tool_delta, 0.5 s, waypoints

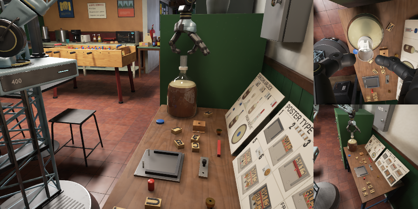R 149 151 1197, 0 100 0, 91 0 -41, 38, tips 0 -32 158, 30 123 159, 0 29 160, -30 122 159. Camera 505, 0 35 94, 100 0 0

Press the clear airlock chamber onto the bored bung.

R500500505500500500475t500513497i500496503m500480494r500498503
